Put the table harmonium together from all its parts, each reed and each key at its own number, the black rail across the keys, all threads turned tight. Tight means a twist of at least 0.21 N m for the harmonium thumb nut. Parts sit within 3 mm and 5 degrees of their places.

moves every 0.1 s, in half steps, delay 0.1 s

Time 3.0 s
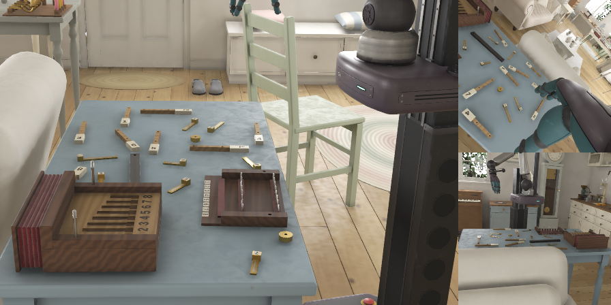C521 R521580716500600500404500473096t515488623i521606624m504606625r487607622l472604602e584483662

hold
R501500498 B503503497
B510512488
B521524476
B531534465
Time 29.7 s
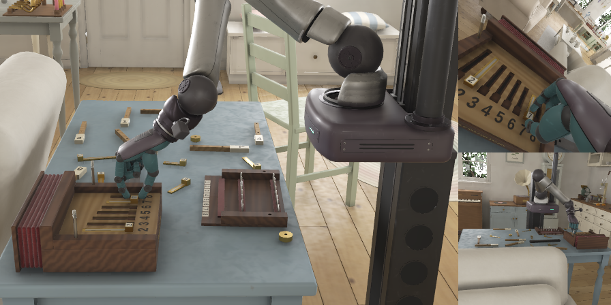C521 R456645562494600500400494497008t515531624i516563626m507545563r490543555l478541551e497542636

R529450618500508500500t500499501i499501500m500497505r500498507l501497504e588436583
R535462648500510500500m499500506l501499505e606440598
R542476666498512499500r500499503e618446599
R544486673500512497500t500499500m500501504r500500502l500500503e627452594
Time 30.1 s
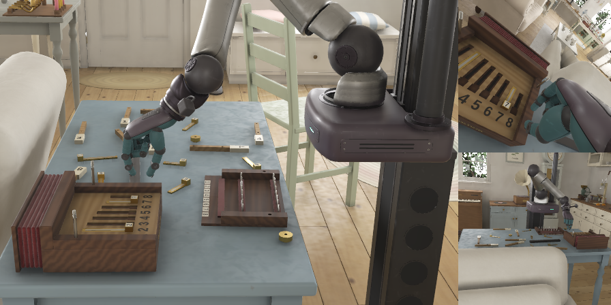C521 R459638576494600500400494500009t515530624i515565626m507542569r490541562l479539555e509533646

R544492676500512497500r500500502e634458586
R544498676500512497500m500500502r500500502l500500502e635466574
R544506676501512498500m500500502r500500502e633476568
R545514674501512498500e628486561
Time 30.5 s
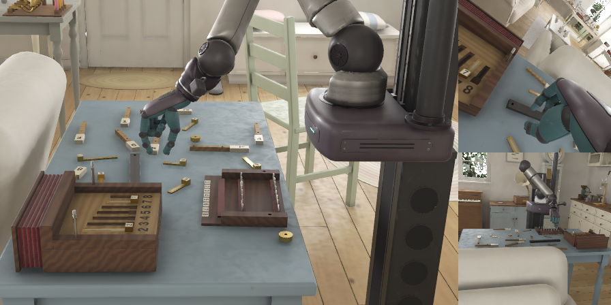C521 R465636603495600500400495506010t514529624i515565626m507543572r490541564l478539558e528526660

R545528671501512498500l501500501e615504561
R543540665501512498500e603524564
R536564644501510498500e577556574
R530582616500508500500
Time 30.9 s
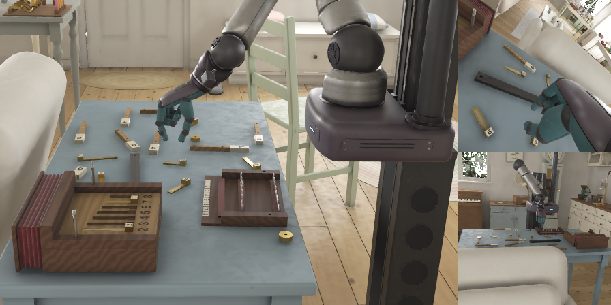C521 R472639629496600500401496512010t514529624i515565626m507543574r490541566l479539559e547525670

R520582577500506500500
R512570543
R506544518
R503524505
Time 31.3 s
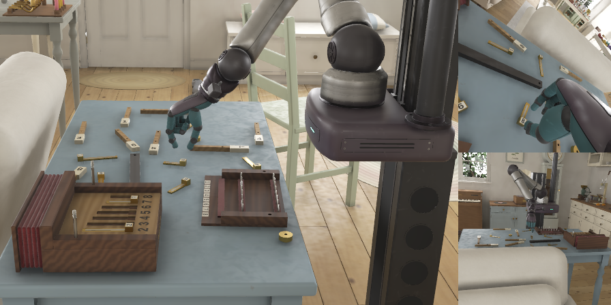C521 R475651644496600500401496516010t514529624i515565626m507543574r490541566l479539560e553537681

hold
hold
R501500498
hold
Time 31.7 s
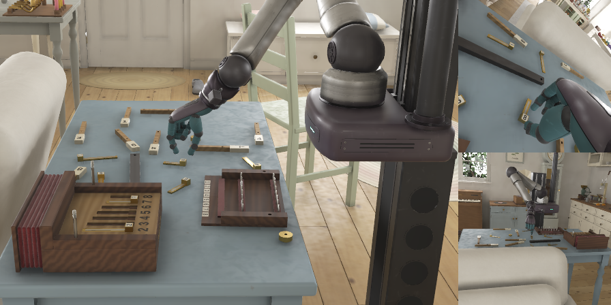C521 R476654645496600501401496516010t514529624i515565626m507543574r490541566l479539560e553540683

hold
hold
R501500496
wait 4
R501506498
R501516498
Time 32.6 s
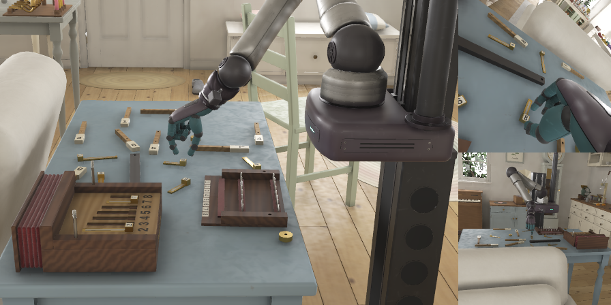C521 R476654644496600501401496516010t514529624i515565626m507543574r490541566l479539560e552541683

R500524500
R500528500e495536516
R500524500e496532515
R501520498t501505500i501495500e497526513
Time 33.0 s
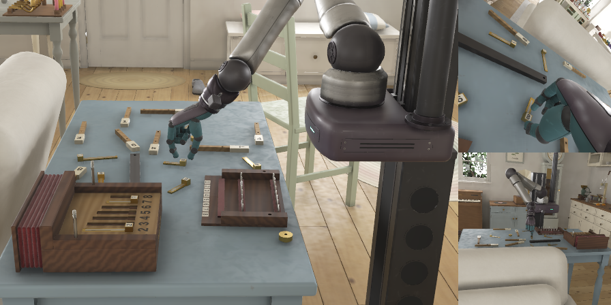C521 R475657644496600501401496516010t514529624i515565626m507543574r490541566l479539560e552544684

Rt501505499i501494499e499516507
R501508498t500504500i500496500
Rt500503499i500495499
Rt500507498i501492497m500500498r500500498l500500498
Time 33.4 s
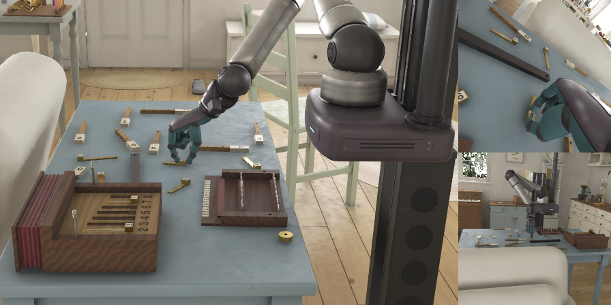C521 R475660644496600501401496516004t515533624i516561625m507543574r490541566l479539560e551547686

Rt501511497i502489496m500500497r500500497
Rm500500497l501500497
Rt501511497m500500497r500500497
Rm500500497r500500497l501501497
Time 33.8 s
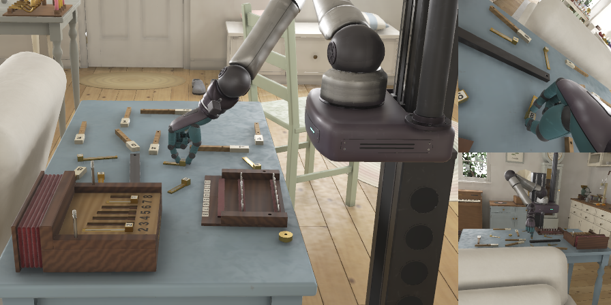C521 R475660644496600501401496516001t515534624i516558625m507543571r490541563l479539557e551548686

R501496498m500500497
R501492498m500500497r500500497l500500498
R501474498m500500497l500500498
R499454494
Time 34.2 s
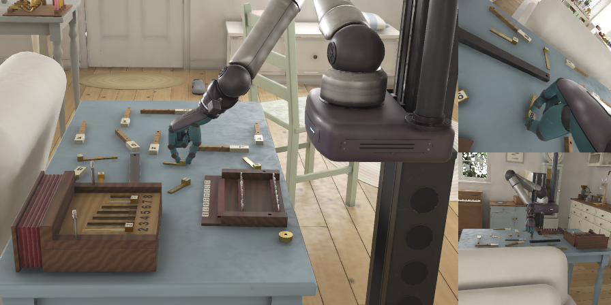C521 R475660644496600501401496516001t515534624i516559625m507543567r490541560l479540554e551547686

R496422476499498502500m500500497r500501497l500501498e506416457
R490398451496496502500e504394437
R482390417495492503500e492398430
R474400385493490505500m500501498r499501499l500501499
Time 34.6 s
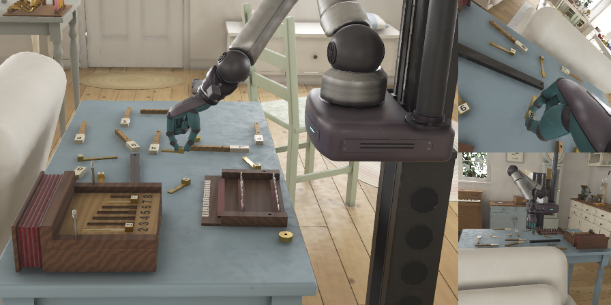C521 R475651642496600500401496516001t515534624i516559625m507544564r490541557l479541552e552537680

R467420359494488508500
R464440343493486509500e428478455
R463456335491486511500e409506466
R462470332490486510500e396524471
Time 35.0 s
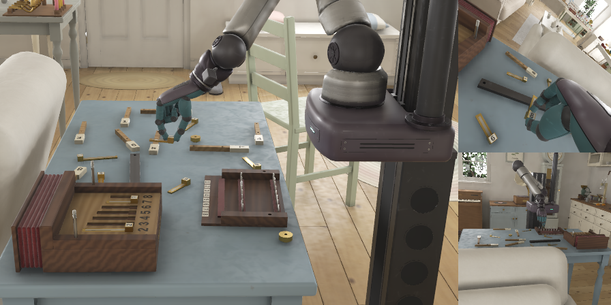C521 R469636620492600496401492509002t515534624i516559625m507545563r490542556l478542551e546526671

R462480329490486510500e382536465
R461486331490486510500e374544456
R461492331490486510500e372550446
R461498334490486510500e373554437
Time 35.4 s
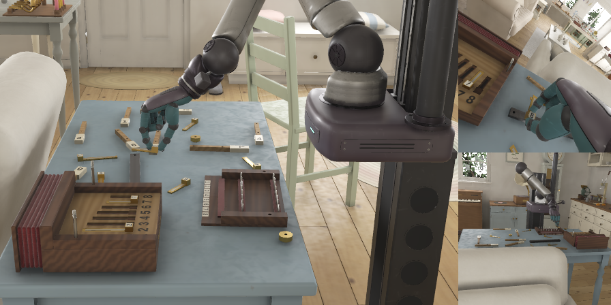C521 R463633594488599490401488502002t515534624i516559625m507545563r490542556l478542551e529530665

R468504351490488510500e387554436
R473512376491490508500e405554442
R484532418e426556461
R492552455496496502500e442564480
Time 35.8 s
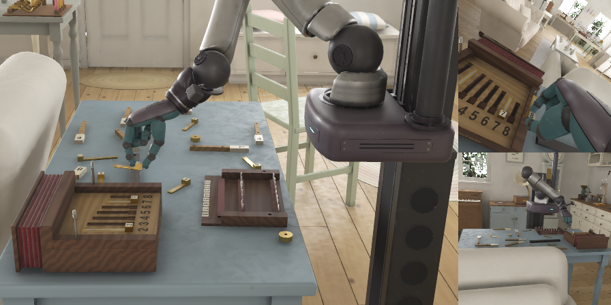C521 R457634572484598485401483497002t515534624i516559625m507545563r490542556l478542551e511538656

R498562483e456566491
R501558496
R503540500
hold
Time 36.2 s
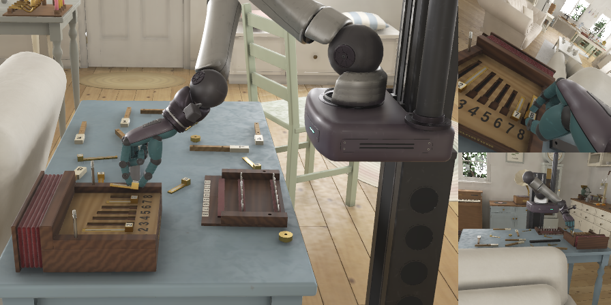C521 R456643568484597483402483496002t515534624i516559625m507545563r490542556l478542551e503547653

R502508501
Rt502511497r500501499
hold
hold
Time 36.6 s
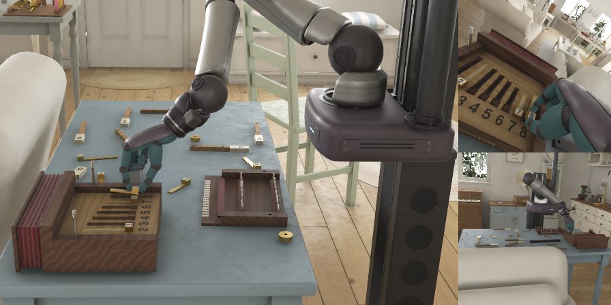C521 R456644568484597483402483496002t515535624i516559625m507545563r490543556l478542551e502550653

hold
hold
R500498503
hold
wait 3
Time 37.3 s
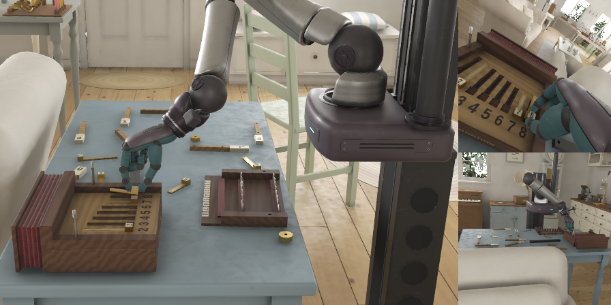C521 R456644568484597483402483496002t516535624i516559625m507545563r490543556l478542551e502550654

R503502502498500503500
R503508502
R506512502498500503500
R504510501
R506506502
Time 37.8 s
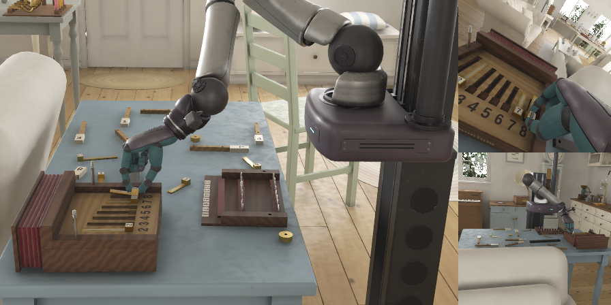C521 R456646569483597482402482496002t516535624i516559625m507545563r490543556l478542551e502552654

R505504504
R506502505
R506500505504500501500
R504500501516502500500
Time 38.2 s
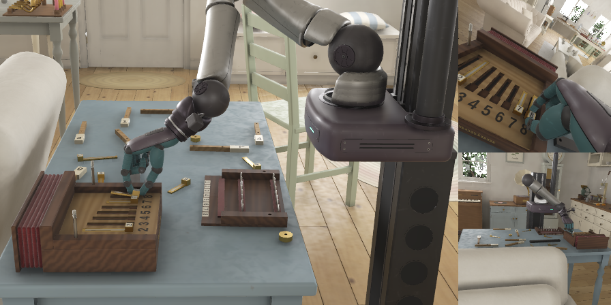C521 R457646569482597482402481496002t516535624i516559625m507545563r490543556l478542551e502553655

R504500495528504497500
R501502493532504489500e475464432
R498502493525502482500
R494502495515502478500
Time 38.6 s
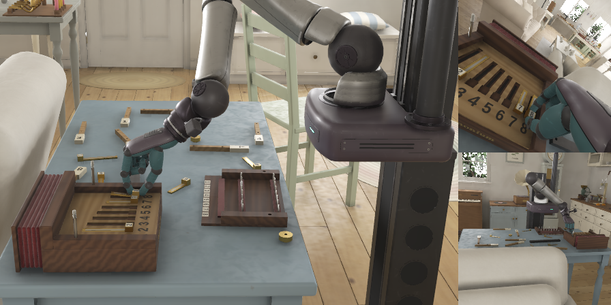C521 R457647569485599494401484495001t516536624i516560625m507545563r490543556l478542551e499549648

R494500498505500481500
R497500498501500486500
hold
R498498499
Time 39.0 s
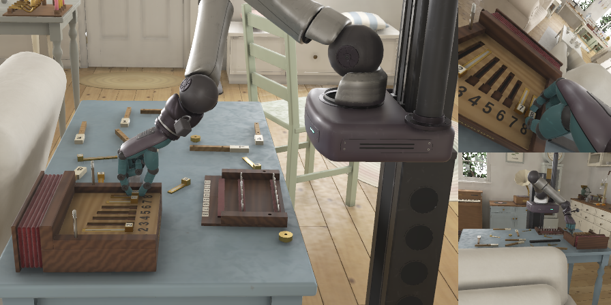C521 R456647568494600498400494495001t516536624i516560625m507545563r490543556l478542551e499546644

R500498500
hold
hold
Rt501507497i501491497
R502496501t500502499i500497499
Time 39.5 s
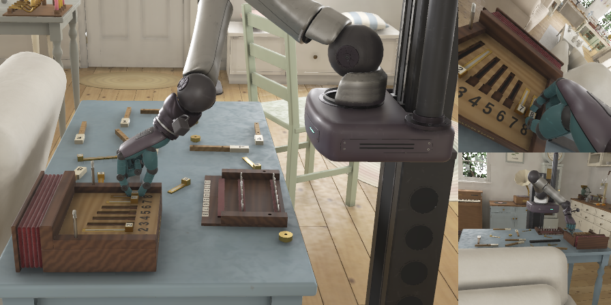C521 R456647568496600498400495495001t516536624i516560625m507545563r490543556l478542551e499545644

R502494501t500499500i500501500
R502492501t500497500i500504500
R502480501t500497500i500504500
R505464507499496502500
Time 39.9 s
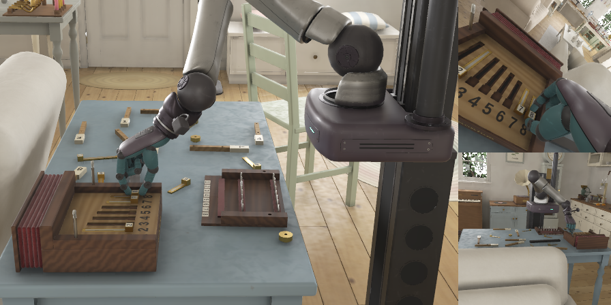C521 R456647568495600498400495495005t515533624i516562625m507545562r490543556l478542551e499545644

R518448532498482512500t500497500m500499505r500499502l500499501
R534440566498464524500m500499506r500498506l501498505e589456591
R554450599500446538500t500498500m499501507r500499505l500499504e621484637
R566466619503436548500m499500506r500499503l500499503e651518674
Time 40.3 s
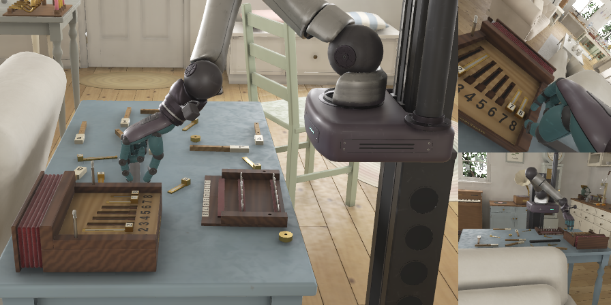C521 R458639573489599497402489485009t515530624i516565625m507543567r490541559l479540554e505539649

R575482631507426539500m500500505r500500502l500500502e682514666
R578494639514420521500r500500502e701486627
R576510639519418492500t500499501m500500502r500500502l501500502
R570528637521420468500r500500502
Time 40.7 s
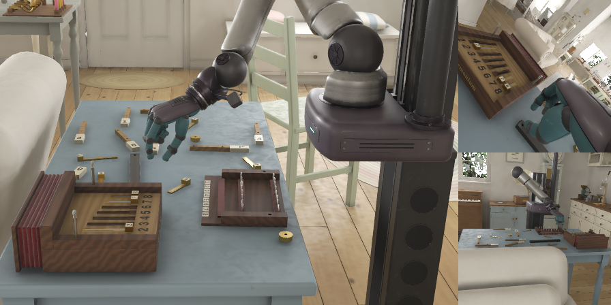C521 R467636593472596493418473450009t515530624i516565625m507544573r490541562l478540557e530539673

R560556624519428457500r500500502l500500502
R549582605514440460500i499500500m500500501r500500502l500500502
R536590577508458471500
R522582546r500499501
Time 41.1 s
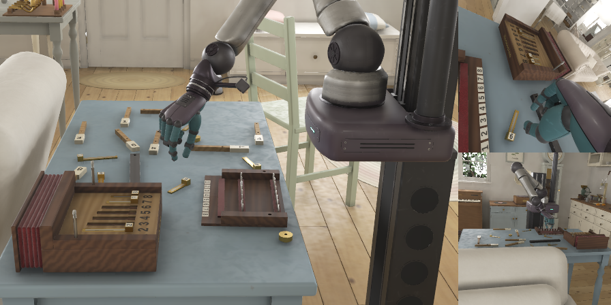C521 R477645611492600496439492421010t515529625i515565625m506543574r490541565l478540559e543530673

R513556523r500499501
R507532508
hold
hold
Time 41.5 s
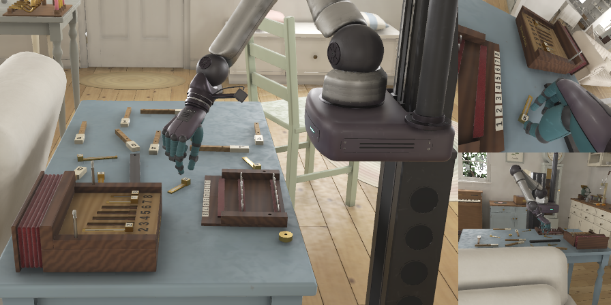C521 R479653615498600497444496417010t515529625i515565625m506543574r490540566l478540559e539536676

hold
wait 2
R501506498502498501500
R500516497
R500524497
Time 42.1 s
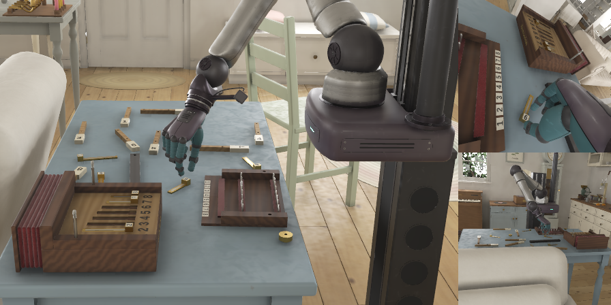C521 R479654615498600497444496417010t515529625i515565625m506543574r490540566l478540559e539537676

R501528498
R501526498
R503520500t500505500i501496500
R500512500
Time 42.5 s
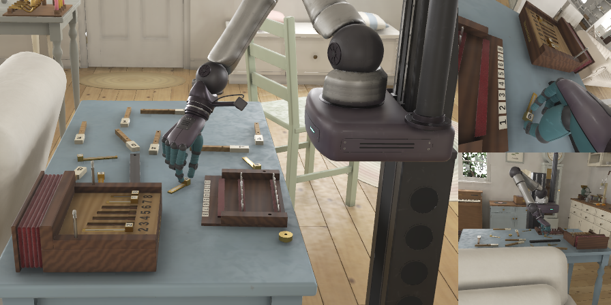C521 R479659615498600497445497417010t515529625i515565625m506543574r490540566l478540559e537540677

R501506498t500503499i500499500
R501504498t500507498i500495499m500500499r500500499l501500499
Rt500503499i500498499r500501500l501499500
Rt500506499i501494499m500500498r500501499l500500499
